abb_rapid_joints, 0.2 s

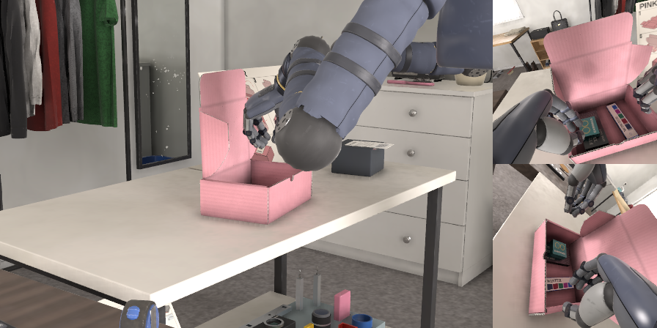R joints 47 34 -63 99 61 -55 -22, 520 -49 138, 15 -2 -99, 29 96 3, 29, tips 15 25 124, 21 69 125, 4 69 125, -12 68 121, -28 71 109. L joints 15 35 -41 128 7 -80 81, 469 117 173, 17 -38 -91, -93 -36 -3, 4, tips 15 -37 124, 21 -57 125, 4 -57 125, -13 -57 122, -28 -59 110. Torso joints 789. Base. Camera -440 1198 413, 66 -73 -21, -74 -67 0
T_ROB_R: MoveAbsJ [46.5,34.1,-63.4,98.8,60.7,-54.7,-22.3], vmax, fine, tool0;
T_ROB_R: g_MoveTo 28.9;
T_ROB_R: Set_thumb [14.7,25.0,124.0];
T_ROB_R: Set_index [20.6,68.8,125.1];
T_ROB_R: Set_middle [4.3,69.0,124.9];
T_ROB_R: Set_ring [-12.2,67.7,121.5];
T_ROB_R: Set_little [-28.1,71.4,109.4];
T_ROB_L: MoveAbsJ [15.2,34.6,-40.5,127.9,6.5,-80.3,81.3], vmax, fine, tool0;
T_ROB_L: g_MoveTo 4.2;
T_ROB_L: Set_thumb [15.2,-37.4,124.4];
T_ROB_L: Set_index [21.2,-56.6,125.1];
T_ROB_L: Set_middle [4.2,-56.7,124.8];
T_ROB_L: Set_ring [-12.6,-56.8,121.7];
T_ROB_L: Set_little [-27.8,-58.8,109.5];
Set_torso [788.6];
Set_base [0.0,0.0,0.0];

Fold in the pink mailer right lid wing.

T_ROB_R: MoveAbsJ [48.5,34.4,-60.3,96.5,67.0,-58.4,-18.1], vmax, fine, tool0;
T_ROB_R: g_MoveTo 29.8;
T_ROB_R: Set_thumb [14.8,24.4,124.0];
T_ROB_R: Set_index [20.6,69.2,125.1];
T_ROB_R: Set_middle [4.4,69.3,124.9];
T_ROB_R: Set_ring [-12.2,69.6,121.4];
T_ROB_R: Set_little [-28.4,71.5,109.3];
T_ROB_L: MoveAbsJ [17.8,36.9,-42.1,127.7,12.5,-79.6,74.1], vmax, fine, tool0;
T_ROB_L: g_MoveTo 4.0;
T_ROB_L: Set_thumb [15.2,-37.5,123.7];
T_ROB_L: Set_index [21.1,-56.8,125.2];
T_ROB_L: Set_middle [4.2,-56.2,124.8];
T_ROB_L: Set_ring [-12.6,-57.6,121.7];
T_ROB_L: Set_little [-27.8,-59.6,109.5];
